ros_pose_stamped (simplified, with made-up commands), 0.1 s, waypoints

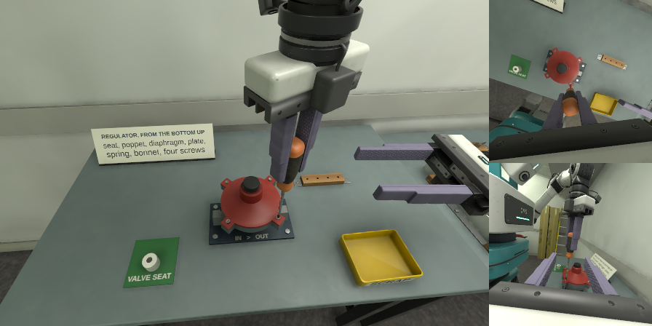R 374 -200 240, 0 100 0, 100 0 0, 70. L 375 -66 249, 0 -1 -100, 55 -84 1, 29. Base. Head 0 46. Camera 150 0 489, 70 0 -72, 0 -100 0
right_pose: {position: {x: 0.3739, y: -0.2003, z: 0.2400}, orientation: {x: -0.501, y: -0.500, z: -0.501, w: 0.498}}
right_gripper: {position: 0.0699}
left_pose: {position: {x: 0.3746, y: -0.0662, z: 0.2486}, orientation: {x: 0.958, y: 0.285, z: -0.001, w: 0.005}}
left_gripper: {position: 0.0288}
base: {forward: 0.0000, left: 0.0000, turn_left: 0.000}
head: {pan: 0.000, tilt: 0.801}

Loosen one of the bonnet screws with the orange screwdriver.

right_pose: {position: {x: 0.3744, y: -0.2004, z: 0.2403}, orientation: {x: -0.501, y: -0.502, z: -0.500, w: 0.498}}
left_pose: {position: {x: 0.3733, y: -0.0677, z: 0.2487}, orientation: {x: 0.827, y: 0.563, z: -0.001, w: 0.001}}
left_gripper: {position: 0.0001}
base: {forward: 0.0003, left: -0.0001, turn_left: -0.001}
head: {pan: -0.003, tilt: 0.800}
